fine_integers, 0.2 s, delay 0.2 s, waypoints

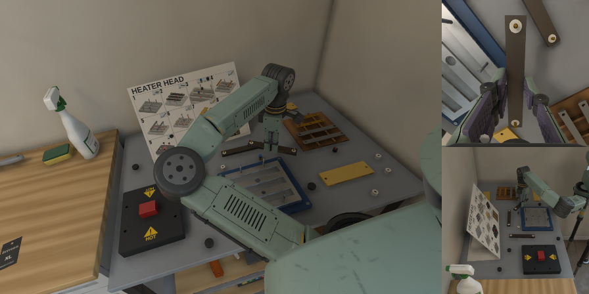R 645 -44 936, 1 0 -100, 80 -60 1, 24. Base. Camera 160 205 1459, 71 -10 -69, -25 -96 -11
64481,-4402,93647,28019,14110,160,2356,0,0,0

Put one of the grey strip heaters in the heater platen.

60127,2034,96396,23900,20346,-79,1592,-50,18,0
